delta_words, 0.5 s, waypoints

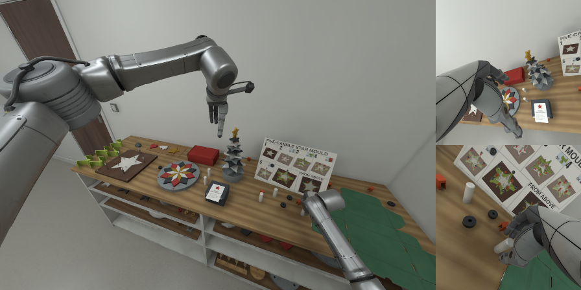R 468 701 485, 0 100 0, 34 0 94, 41, tips 14 23 134, 25 80 135, 7 79 135, -11 80 131. L 8 237 517, 0 100 0, 10 0 -100, 104, tips 9 10 133, 25 -112 135, 6 -113 135, -11 -113 131. Base. Head -6 31. Camera 758, 0 53 85, 100 0 0

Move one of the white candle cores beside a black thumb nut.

R down 5 tipaway 0 close 9t501504500i500495500m500496500r500495500 L right 1 up 1 B500500500
